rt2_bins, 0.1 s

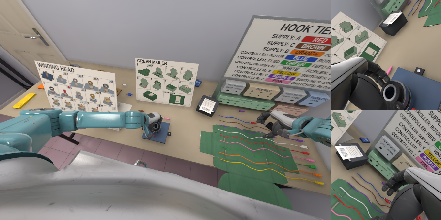R 419 -352 222, 0 0 -100, 100 0 0, 57, tips 15 11 124, 24 83 125, 6 83 125. L 383 149 78, -1 1 -100, -92 39 1, 49, tips 21 -16 124, 24 -80 125, 6 -80 125. Base. Head 14 55. Camera 105 18 667, 56 14 -82, 24 -97 0

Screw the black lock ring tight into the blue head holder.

0 128 128 128 128 128 128 102 128 128 128 128 128 128 128 128 128 128 128 128 128 128 165 136 128 128 128 128 128 128 128 128 128 128 128 128 128 128
